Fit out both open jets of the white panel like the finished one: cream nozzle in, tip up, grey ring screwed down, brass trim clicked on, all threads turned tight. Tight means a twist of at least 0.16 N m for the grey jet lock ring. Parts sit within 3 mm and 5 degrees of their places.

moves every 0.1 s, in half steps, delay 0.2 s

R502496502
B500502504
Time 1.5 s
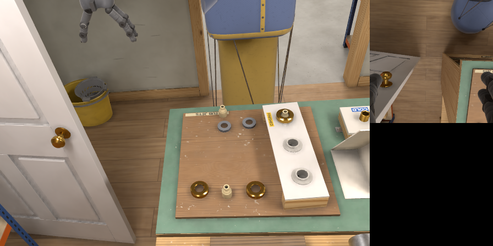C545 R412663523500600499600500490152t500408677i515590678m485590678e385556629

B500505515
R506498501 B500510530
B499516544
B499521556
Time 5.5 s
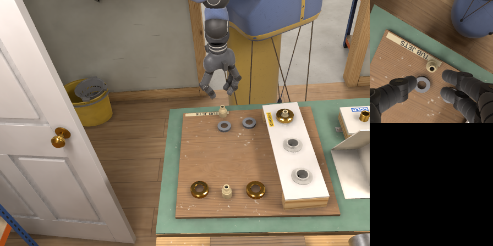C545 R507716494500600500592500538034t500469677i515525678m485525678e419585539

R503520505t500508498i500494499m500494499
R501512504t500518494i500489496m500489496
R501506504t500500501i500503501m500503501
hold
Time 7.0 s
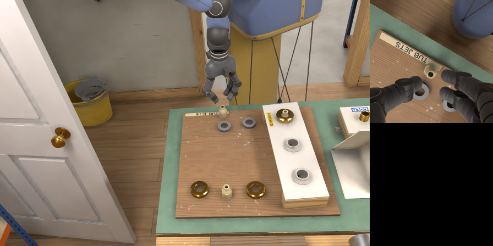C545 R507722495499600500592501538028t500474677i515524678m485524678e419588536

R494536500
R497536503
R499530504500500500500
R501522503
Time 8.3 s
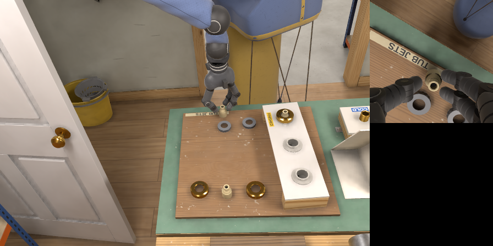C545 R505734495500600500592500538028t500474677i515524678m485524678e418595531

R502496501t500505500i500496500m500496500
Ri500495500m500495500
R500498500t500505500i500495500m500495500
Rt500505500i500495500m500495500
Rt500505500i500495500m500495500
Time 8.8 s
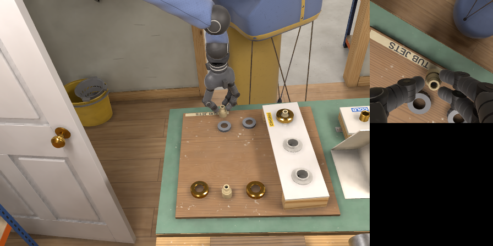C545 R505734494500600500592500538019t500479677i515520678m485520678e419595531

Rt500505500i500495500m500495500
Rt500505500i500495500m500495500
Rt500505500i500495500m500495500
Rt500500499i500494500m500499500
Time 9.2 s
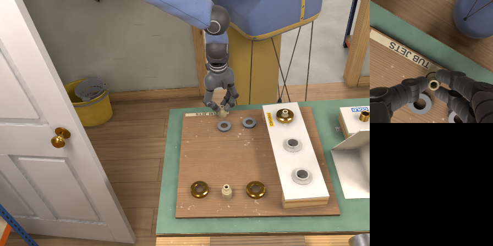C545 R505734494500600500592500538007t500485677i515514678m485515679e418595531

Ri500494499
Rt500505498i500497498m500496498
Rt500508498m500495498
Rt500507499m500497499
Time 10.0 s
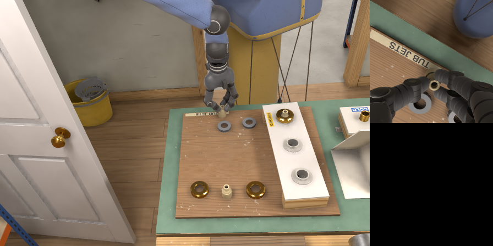C545 R505733494500600500592500538005t500486677i515514679m485514679e418595531

R505432497
R512414489
R528412474500500500500e525442515
R545424456t500505498i500495498m500495498e544438489
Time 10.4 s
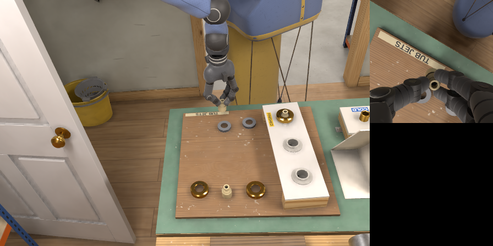C545 R507718492500600500592500538005t500486677i515513679m485514679e419587536

R559446440m500494498e562444462
R569464428e571454446
R572474425e572462442
R569476426
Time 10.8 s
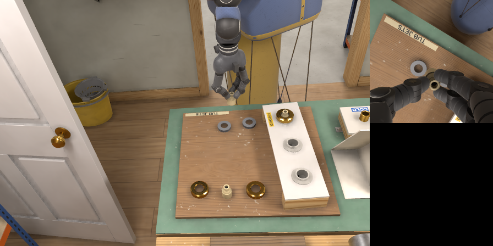C545 R520708479499600500592500539005t500486677i515513678m485514679e434573529

R569480428
R571486427
R572492425
R572496423
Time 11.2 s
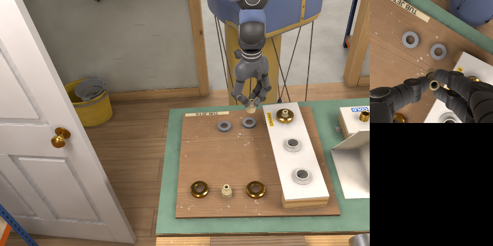C545 R536705462499600501592500539005t500486677i515513678m485514679e453566516

R570498424e553528436
R569500428e536552432
R560502436e529552438
R552500448e539530454
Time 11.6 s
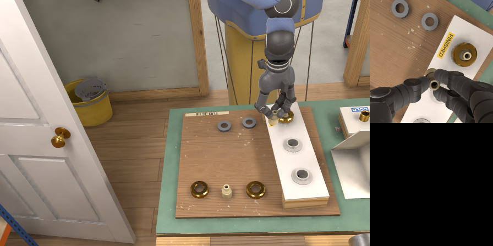C545 R549705448500600501592500539005t500486677i515513678m485514679e467569503

R540498463e534516469
R527496475e517520476
R512496489e501520484
R503498497
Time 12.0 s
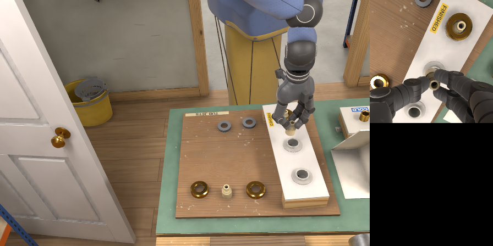C545 R558705438500600501592500539005t500486677i515513678m485514679e474573495

hold
R501498503498500499500
hold
hold
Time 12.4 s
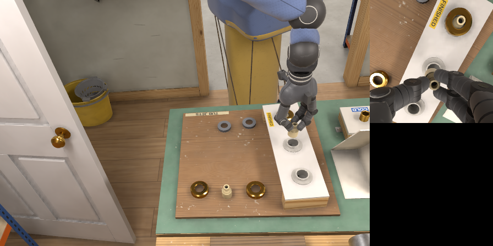C545 R558706437500600500592500539005t500486677i515513678m485514679e474574495

R503498503501500496500
R503504503504500493500
R501518503505500491500
R502532501504500493500
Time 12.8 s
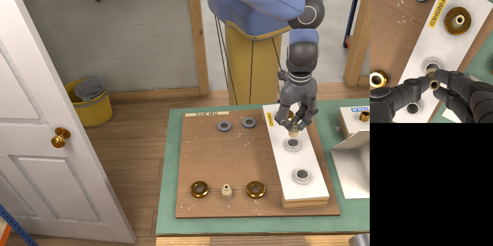C545 R559706438503600501592497539005t500486677i515513678m485514679e472576495

R502534501
R501528503501500498500
R503518505
R501512504
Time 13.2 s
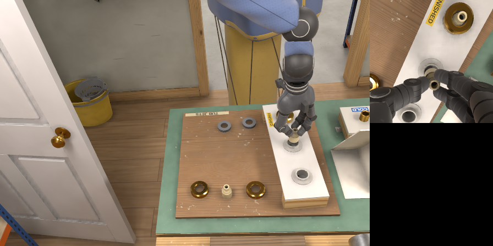C545 R559713437506600504592493539005t500486677i515513678m485514679e471580492

R501512504
R501516503
R501518503
R501520503
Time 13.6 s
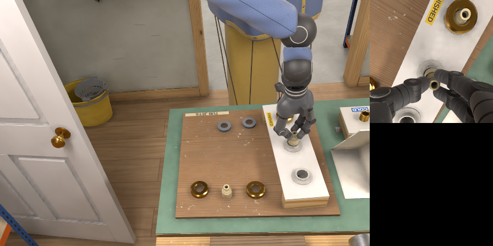C545 R559718437506600504592493539005t500486677i515513678m485514679e471582491

R501516503
R501512504500500500500t500503499
R503514505i500499500
R503514503
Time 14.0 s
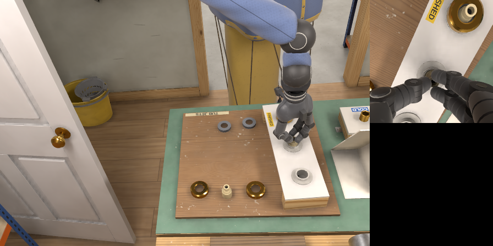C545 R559720437506600503592493538000t500488676i515508676m485509677e472583490

hold
R501510503
hold
hold
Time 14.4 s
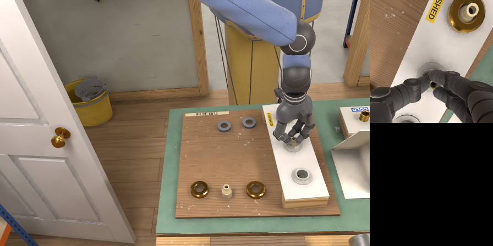C545 R559722437506600504592493538002t500486677i515507676m485515679e472585489

Rt500505498m500494498
R504494501t500502499i500501500m500498499
Rt500499500m500501500
Rt500498500i500502500m500502500
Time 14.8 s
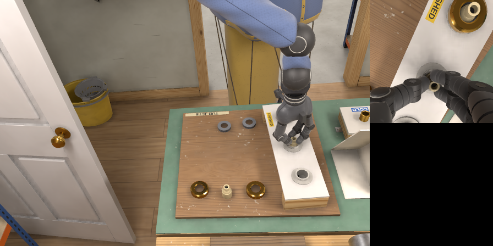C545 R559722438506600504592493538003t500486677i515507676m485516679e472584489

Rt500497500i500504500m500503500
R501496503t500496500i500505501m500504500
Rt500489500i500516502m500510499
Rt500491499i500519502m500507498
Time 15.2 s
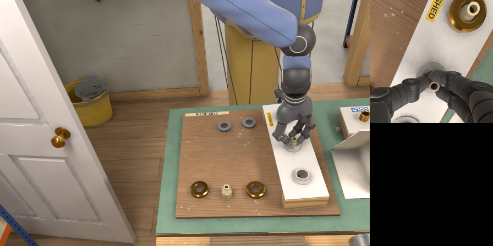C545 R559722437506600504592493538009t500482677i515509676m485519680e472584489

Ri500514502m500504499
Ri500504501
Rm500499500
hold
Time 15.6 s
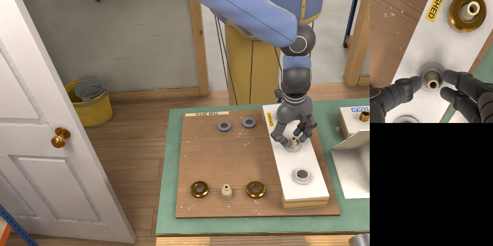C545 R559722437506600504592493538029t500474676i515525678m485525678e472584489

hold
R499478502
R494458498499500502500
R471446486
R446446471499500502500e471490522
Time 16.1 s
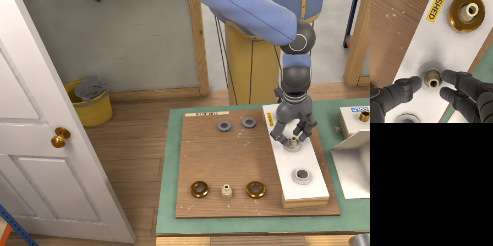C545 R558718437506600503592493538029t500474676i515525678m485525678e471582491

R423464459499500504500e466502518
R413488452
R410502448499500504500
R410508448
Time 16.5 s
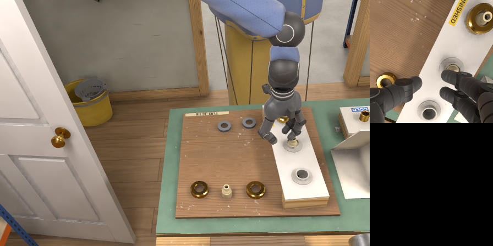C545 R543711428505600503592494539029t500474676i515525678m485525678e464581496

R411512451497500503500
R410518453496500505500
R410524453
R416526455
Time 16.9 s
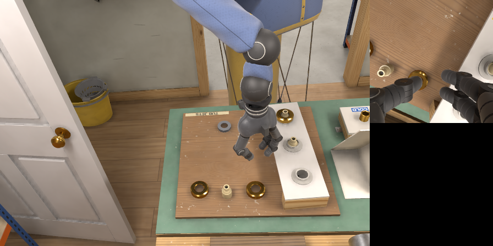C545 R523714417503600502592496539029t500474676i515525678m485525678e459584497

R426524458497500503500
R438520464496500505500
R453512476
R469506485497500503500
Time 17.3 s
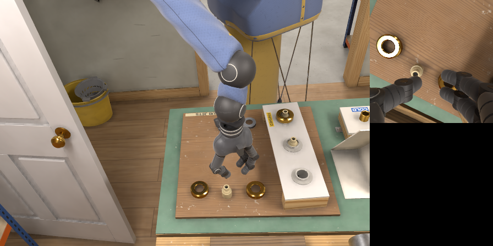C545 R506720407501600501592498539029t500474676i515525678m485525678e457588496

R485502495e498514493
R496500501e501514492
Re503510492
hold
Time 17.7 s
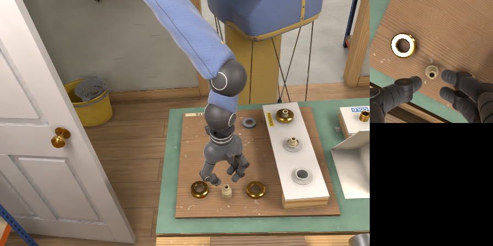C545 R502722405500600500592500539029t500474676i515525678m485525678e456589496

hold
hold
hold
R503496503
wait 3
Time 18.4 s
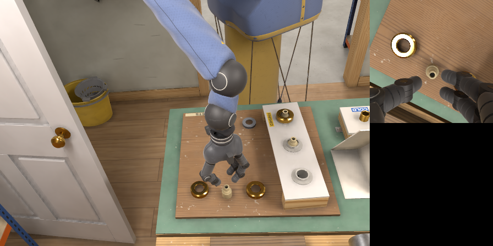C545 R502722405500600500592500539029t500474676i515525678m485525678e456589496

R499512504
R497526503
R497534501
R498532499
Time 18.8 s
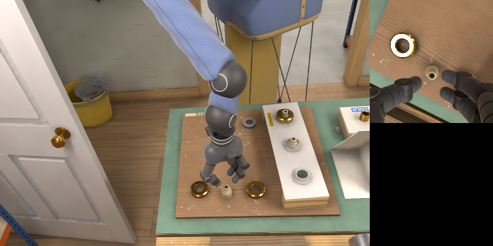C545 R502725405500600500592500539029t500474676i515525678m485525678e456591495

R499528502
R501522504
R503514505
R501508503
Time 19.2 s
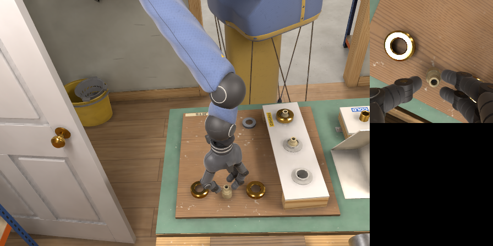C545 R501732404500600500592500539029t500474676i515525678m485525678e456594493

R501502503
hold
hold
R501496503
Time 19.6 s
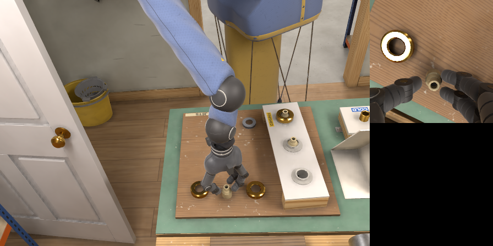C545 R502734405500600500592500539029t500474676i515525678m485525678e456595493

Rt500503500i500496500m500496500
Rt500504500i500495500m500495500
R500496500t500504500i500495500m500495500
Rt500504500i500495500m500495500
R501496503t500504500i500495500m500495500
Rt500504500i500495500m500495500
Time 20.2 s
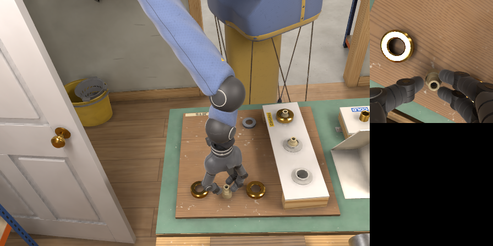C545 R501734404500600500592500539020t500478676i515520678m485520678e457595493

Rt500504501i500495500m500495500
Rt500504501i500495500m500495500
Rt500505500i500495500m500495500
Rt500500499i500498500m500499500
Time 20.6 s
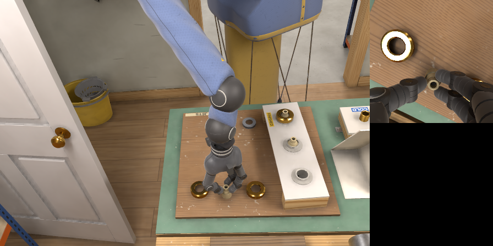C545 R501734404500600500592500539009t500482677i515514678m485514678e457595493

Rt500504498i500498498m500497498
Rt500506498i500496498m500496498
Rt500506498
hold
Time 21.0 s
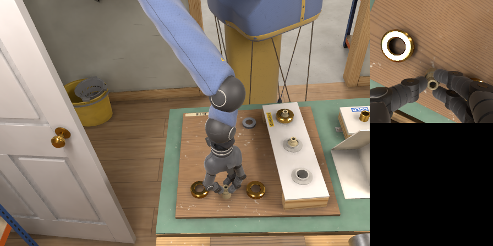C545 R501734404500600500592500539007t500483677i515512678m485512678e457595493

hold
hold
hold
hold
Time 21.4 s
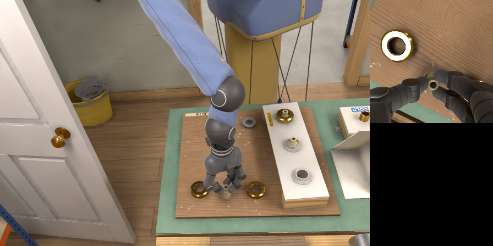C545 R501733404500600500592500539006t500484676i515513678m485513678e456595493

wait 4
R501476503
R501454503
R509424503
R520406505
R545406505
